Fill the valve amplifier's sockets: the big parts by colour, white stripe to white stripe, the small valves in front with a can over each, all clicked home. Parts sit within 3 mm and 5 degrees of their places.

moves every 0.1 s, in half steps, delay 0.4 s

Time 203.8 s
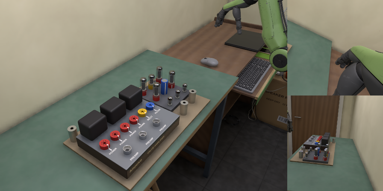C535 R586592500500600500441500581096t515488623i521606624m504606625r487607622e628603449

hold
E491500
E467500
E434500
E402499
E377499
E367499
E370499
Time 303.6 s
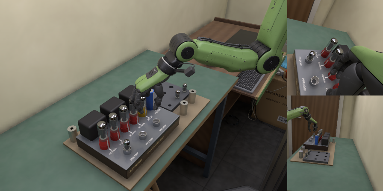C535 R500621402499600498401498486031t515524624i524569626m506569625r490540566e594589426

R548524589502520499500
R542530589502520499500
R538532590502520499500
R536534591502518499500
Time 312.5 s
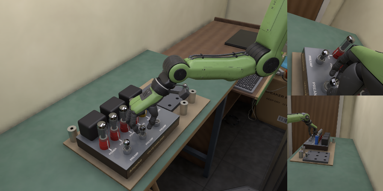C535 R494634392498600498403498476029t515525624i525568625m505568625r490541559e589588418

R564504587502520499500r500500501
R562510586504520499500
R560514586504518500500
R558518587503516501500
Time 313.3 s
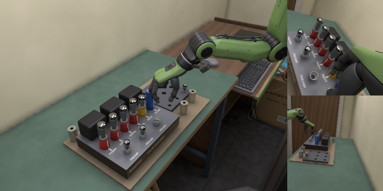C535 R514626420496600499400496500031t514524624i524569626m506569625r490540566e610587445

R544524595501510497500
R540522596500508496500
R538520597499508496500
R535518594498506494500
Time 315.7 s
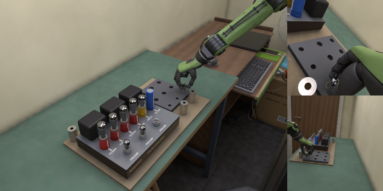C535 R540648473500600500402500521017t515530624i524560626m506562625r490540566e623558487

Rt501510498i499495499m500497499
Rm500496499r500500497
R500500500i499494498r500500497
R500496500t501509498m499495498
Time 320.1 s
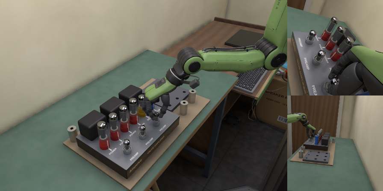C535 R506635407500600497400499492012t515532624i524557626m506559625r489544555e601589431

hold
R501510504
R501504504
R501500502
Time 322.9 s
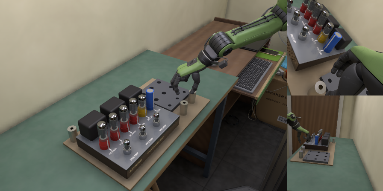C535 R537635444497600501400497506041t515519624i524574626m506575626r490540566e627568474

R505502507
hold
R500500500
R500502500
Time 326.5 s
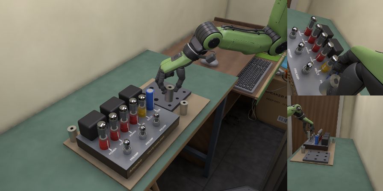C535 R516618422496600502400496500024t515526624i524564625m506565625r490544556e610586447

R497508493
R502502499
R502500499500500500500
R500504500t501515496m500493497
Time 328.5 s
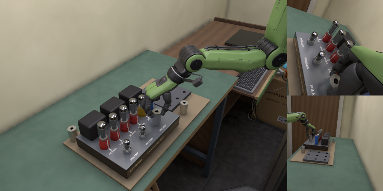C535 R506633408497600501401497486024t515526624i523564625m506565625r490544556e602589431

R500504500t501520494i499490497m500490496
R502510499t503531488i498484494m500485493r500499501
R502520499t503535485i498482493m500483491
R503526501t504537485i497481493m499481492
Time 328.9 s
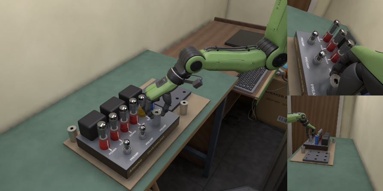C535 R506634408497600501401497485023t515526624i523564625m506565625r490544556e602589431

R503530501m499482492
R503530501r500501499
hold
R503528501
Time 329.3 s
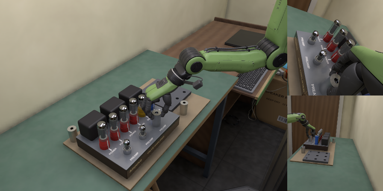C535 R506635407496600501401496485022t515527624i524563625m507564624r490543556e602589431

hold
R504526500
R504516500
R504506500
R503500501
R503496501t504529490i498486496m499486495
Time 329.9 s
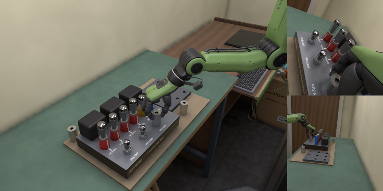C535 R506635408495600501401495485022t514526624i524562625m506563624r490544556e602589431

Rt501510498i499495499m500495499
Rt500499500i500500499m500500499
Rt500497499i499502499m500502499
Rt500497499i500503499m500503499
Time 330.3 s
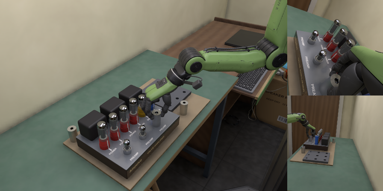C535 R506635408497600501401497485022t514527624i524563625m506564625r490544555e602589431

R502500499t500496500i500503500m500503500
R502496499t500494500i500508500m500508500r500498504
R500478500i499508501m500508501r500497506
R503460503500502500500t501498500i499506500m500505500r500498507
R518450519498506501500i500502500r500499506
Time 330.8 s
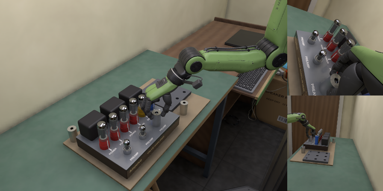C535 R506635408497600501401497485028t514524624i524566625m506567624r490544555e602589431

R538452539499512503500m500499500r500499505
R555482556500516500500
R563516566501516497500
R564536570501516497500
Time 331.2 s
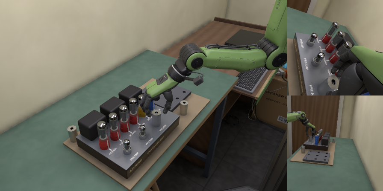C535 R506630408497600501401497486041t514519624i523574625m506575625r490541561e602589431

R563540571499514498500
R561540571499514498500
R557538568499512498500
R547530557499508498500
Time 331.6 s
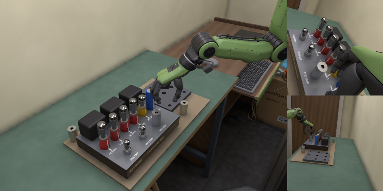C535 R517626419497600501400497496041t515519624i524575625m506574625r490540566e612587443

R536522544501506497500
R517510523
R505504507
R500500500500500500500
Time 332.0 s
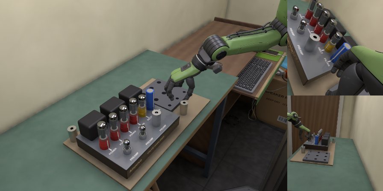C535 R530634434498600500400498506040t515519624i524575625m506574625r490540566e624579460

hold
hold
R500518500
R499534498500498500500t500502500i500498500m500498500
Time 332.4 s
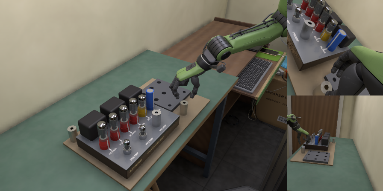C535 R535637440500600500400500508040t515519624i524575625m506574625r490540566e626574466

R499538498t500504500i500499500
R500534500500498500500t500502500i500498500m500497500
R500530500500498500500t500504500i500496500m500496500
R500522500m500496500
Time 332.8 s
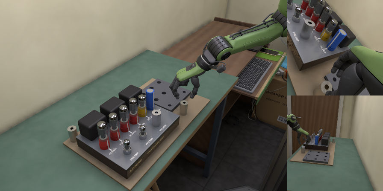C535 R535639440500600500400500508040t515519624i524575625m506574625r490540566e627575466

R500512500t500503500i500496500m500496500
Rt500503500i500496500m500496500
Rt500503500i500496500m500496500
R500500500t499500500i500496500m501500500
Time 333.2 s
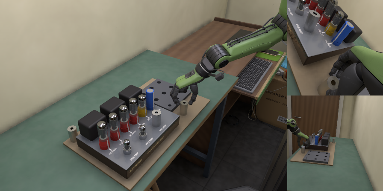C535 R535646440500600500400500507035t515522624i524572625m506571625r490540566e626577462

Rt500498500i500496500m500501500
Ri500498500
Rt501506499m500497499
Rt501513497i499498499m500494498r500500497
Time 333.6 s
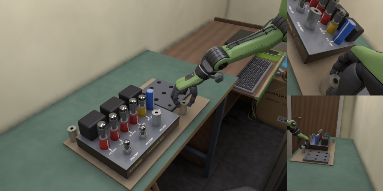C535 R535648440500600500400500506027t515525624i524567625m506567625r490540566e626577461

Rt500508499i499499499m500496499
Ri499497499r500500497
Rt500506499i499495499m500495499r500500497
Rt500508498r500500497
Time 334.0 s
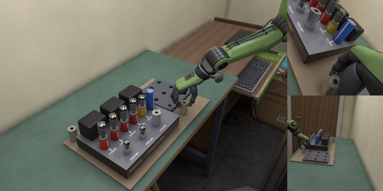C535 R535648440500600500400500506028t515523624i524565625m506567625r490540566e626577461

Rt501509498
Rt501511498i500495499m500495498r500501497
hold
R500496500m500494498r500501497
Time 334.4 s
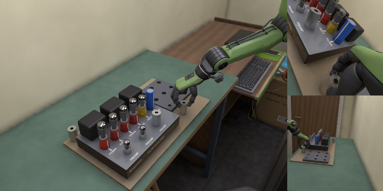C535 R535648440500600500400500506025t515525624i523565625m506566625r490540562e626577461

R500476500r500501498
R498454494t501511497
R483436477503498501500t501512497m499494498r500501499
R464428456504496500500r500501499
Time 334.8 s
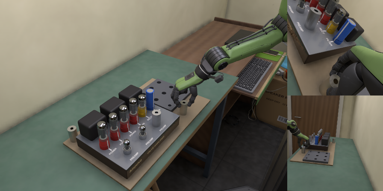C535 R535648440500600500400500506025t515526624i524564625m507566625r490541559e626577461

R450430440503494501500i499494498m499493498r500501499
R444436431501492502500
R442440430501490502500
R441442432498490501500t501513497
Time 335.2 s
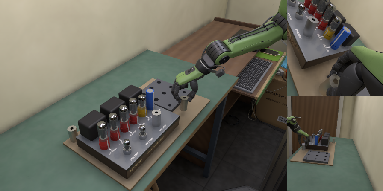C535 R534639438499600501400499506025t515526624i524564625m507566625r490542557e626577463

R438444431498488501500
R435450428498486501500m500493497
R432462425498482501500
R430476421497480499500
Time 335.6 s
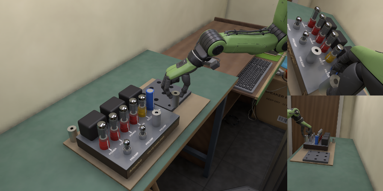C535 R522625424498600502400498500024t515526624i524564625m506565625r490543556e616584450

R432494421497480499500
R435508424497480499500
R452524441499484498500
R470534460501488497500
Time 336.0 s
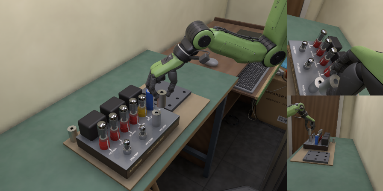C535 R508615409498600501401498490024t515526624i524564625m506565625r490543556e600589433

R489526481
hold
hold
R503500501500500500500
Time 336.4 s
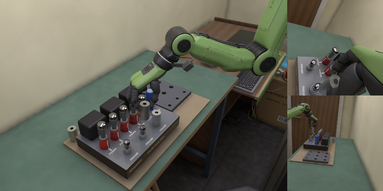C535 R495616394500600499403500476024t515526624i524564625m506565625r490543556e586588419

R500502500t501515496i499494498
R500516500501500502500t501516496i499493498m500492497
R503530501501498504500t501517496
R503536503
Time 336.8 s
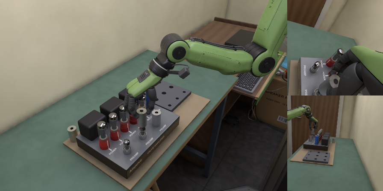C535 R493619392500600500404500473024t515526624i524564625m506565625r490543556e585588417

R501534502
R500530500
R500522500
R500516500
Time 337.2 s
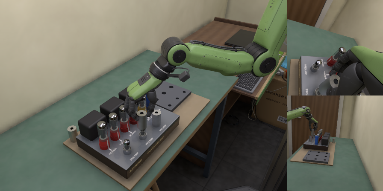C535 R493623392499600500404499472024t515526624i524564625m506565625r490543556e586588417

R500512500
R500510500
R500510500500502500500
R500512500
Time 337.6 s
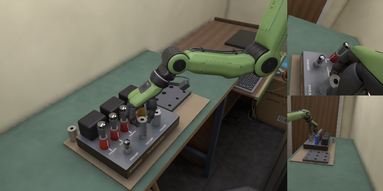C535 R493629392499600500404499472024t515526624i524564625m506565625r490543556e587588418

R500512500
R500512500500500500500
R500512500
hold
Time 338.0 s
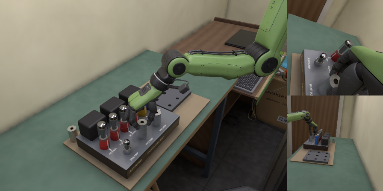C535 R493631392499600500404499473024t515526624i524564625m506565625r490543556e587588418

hold
R500504500
hold
Rt501520494i498491498m500490496
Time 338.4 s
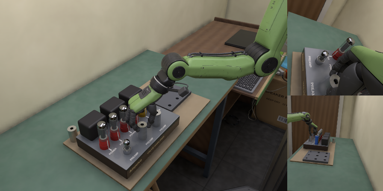C535 R493634392499600500404499473024t515526624i524564625m506565625r490543556e588588418

R502512499t503532488i497486495m499484493r500500501
R502520499t503536485i497483494m499482492
R503526501t504537485i497482494m499481492
R503530501r500500499
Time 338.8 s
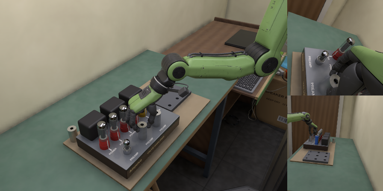C535 R493634392499600500404499473024t515526624i524564625m506565625r490543556e588588418

R501530502t504537484
hold
hold
R503516503
